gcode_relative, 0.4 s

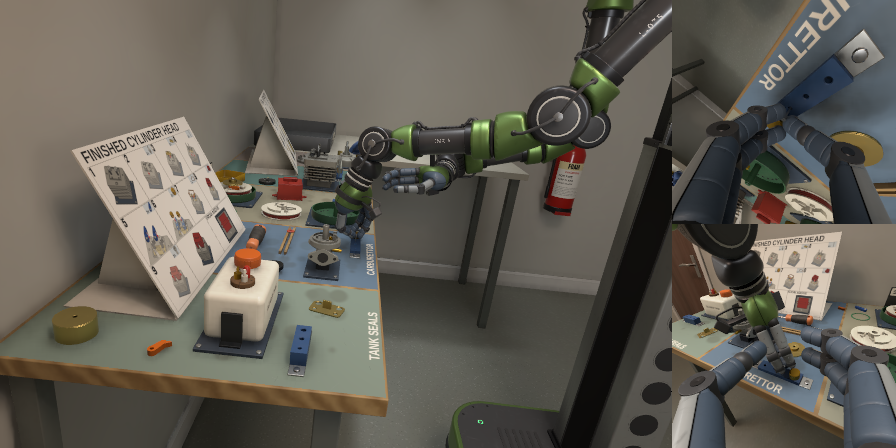R 522 -61 145, 87 48 -15, 49 -87 4, 33, tips 0 -26 145, 12 25 147, -12 24 147. L 604 -13 33, -10 -44 -89, 76 54 -35, 0, tips 0 8 146, 12 -7 147, -12 -4 146. Base. Camera 607 1033 426, 4 -94 -34, -99 -7 9

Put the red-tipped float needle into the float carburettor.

T1 G91 G1 X0.0 Y0.0 Z0.0 A0.0 B0.0 C0.0 S33.0
T2 G91 G1 X0.1 Y0.1 Z-0.7
T2 M100 (index) 0.0 -1.0 0.6
